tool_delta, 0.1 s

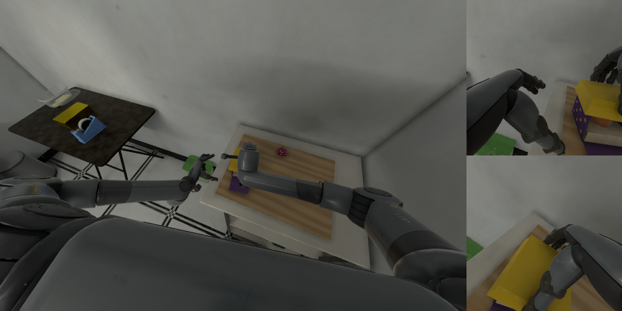R 49 639 406, -9 99 9, 27 -6 96, 96, tips 17 -25 116, 28 99 123, 6 99 123, -17 98 120. L -97 670 367, 70 62 36, 23 28 -93, 96, tips 17 13 121, 29 -106 123, 6 -107 124, -13 -40 66. Base. Camera 1600, 0 84 55, 100 0 0

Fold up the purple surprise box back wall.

R499501501498498516496t500500500i499497501m500498500r500496501 L510533507506498495500t500501500i500500500m500500500r500500500 B500500500
